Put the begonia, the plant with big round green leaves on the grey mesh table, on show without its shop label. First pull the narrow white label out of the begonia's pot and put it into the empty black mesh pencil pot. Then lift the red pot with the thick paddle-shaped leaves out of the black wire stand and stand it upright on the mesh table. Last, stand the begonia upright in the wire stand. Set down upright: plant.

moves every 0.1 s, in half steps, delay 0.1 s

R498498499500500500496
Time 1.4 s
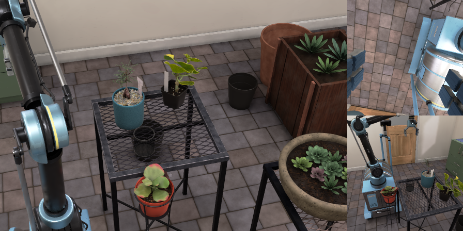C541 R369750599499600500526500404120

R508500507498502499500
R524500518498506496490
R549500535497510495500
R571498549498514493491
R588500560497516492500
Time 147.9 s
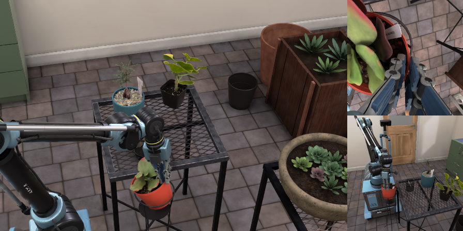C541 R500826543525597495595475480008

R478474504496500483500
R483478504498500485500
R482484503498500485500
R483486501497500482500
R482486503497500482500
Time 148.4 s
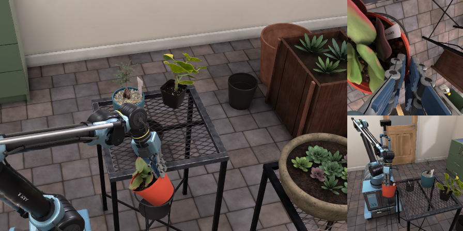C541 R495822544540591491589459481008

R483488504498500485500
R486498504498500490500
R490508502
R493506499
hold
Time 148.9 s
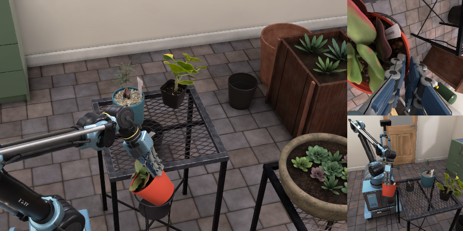C541 R493823545549587490585450482008

hold
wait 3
R494496500
R494498500
hold
R494500500
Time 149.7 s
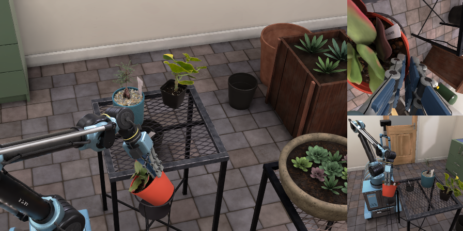C541 R493823545549587490585450482008

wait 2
R496494499
hold
R497494500500500500500
hold
R497498500501500498510
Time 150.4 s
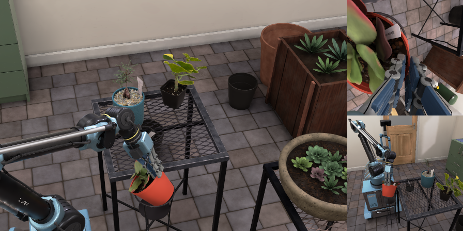C541 R493823545549587490585450482008

R497498500500500500507
R496498499500500500500
hold
hold
R497500500500500503500
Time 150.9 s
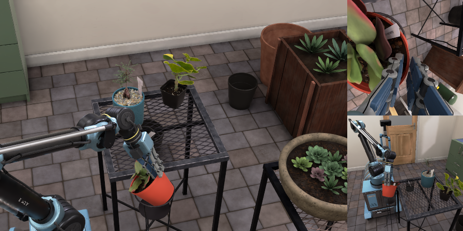C541 R493823545549587490585450482014

R497502500502500507500
R497502500502500510500
R498502499502500510500
R501500498502500507500
R503500497502500507500
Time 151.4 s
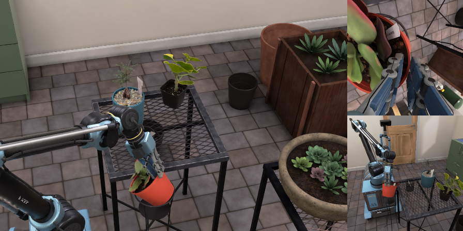C541 R494823545543590491588456482014

R504506495
R505512497500500500500
R504508498500500497500
R503502500500500497500
hold
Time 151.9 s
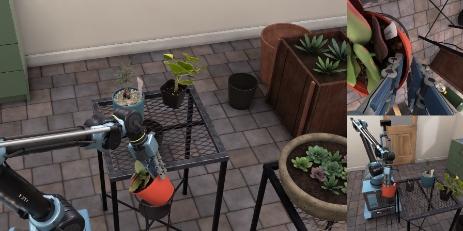C541 R495826544542590492589457482015

R497498500
R497496500500500500485
hold
hold
hold
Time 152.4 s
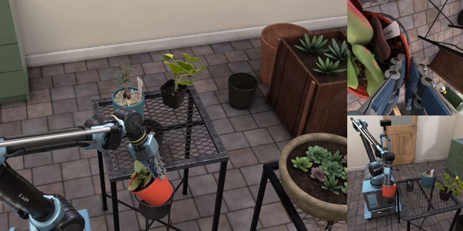C541 R496826544542590491588457482008

hold
hold
hold
hold
R496472499500500503500
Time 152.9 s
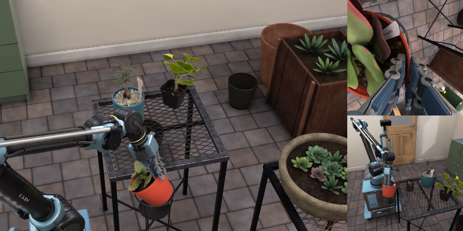C541 R496826544542590491588457482008

R496450499502500507500
R497430500502500510500
R500418500501500511500
R506412505501500511500
R519416511504500511500
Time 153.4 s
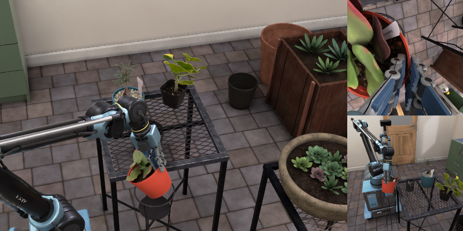C541 R496812544535593492591464481008

R546436529502500510500
R571458546501500508500
R588478566500500506500
R589488575503500505500
R580494585503500505500
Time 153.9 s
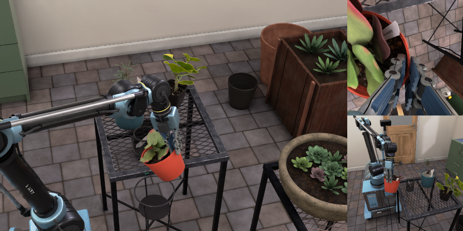C541 R514802557528596494594471481008

R570494593
R557494602500500506500
R547494607
R536498614503500505500
R524502616503500505500
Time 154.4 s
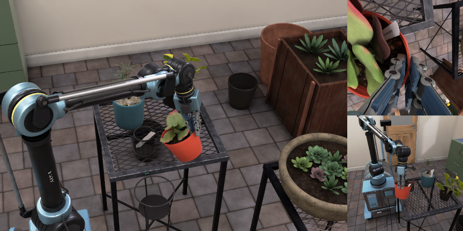C541 R529802583525597494595475480008

R510504617502500507500
R499508613
R495520591502498504500
R495534564
R498540530503500505500
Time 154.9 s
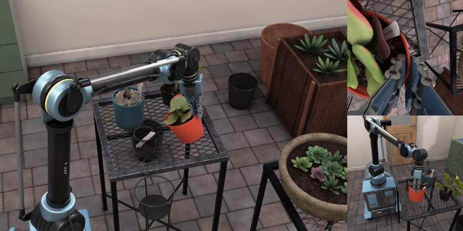C541 R530808608522598495596478480008

R499538510503500505500
R505526497502500510500
R510516495504500514500
R517508493504500517500
R517508493504500517500
